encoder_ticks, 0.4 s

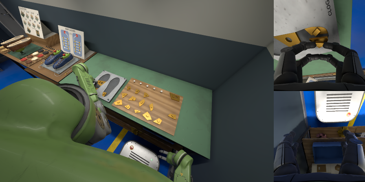R joints -5 -49 15 116 149 100 64, 189 -187 686, 0 0 -100, 0 100 0, 126, tips 18 -74 147, 18 74 147, -18 74 147, -18 -74 147. L joints 56 15 27 71 137 120 58, 382 656 865, 13 24 -96, -91 41 -2, 14, tips 18 15 130, 18 -15 130, -18 -6 130, -18 6 130. Torso joints 697. Base. Head 27 54. Camera 96 35 1533, 52 26 -81, 46 -89 0
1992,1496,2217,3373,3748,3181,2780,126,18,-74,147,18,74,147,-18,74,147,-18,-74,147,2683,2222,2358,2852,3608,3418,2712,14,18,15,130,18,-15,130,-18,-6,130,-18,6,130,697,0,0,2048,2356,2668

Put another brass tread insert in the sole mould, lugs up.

1993,1496,2217,3373,3749,3180,2779,126,18,-74,147,18,74,147,-18,74,147,-18,-74,147,2686,2232,2337,2836,3627,3392,2721,0,18,3,124,18,3,119,-18,10,119,-18,-10,119,697,0,0,2048,2356,2668
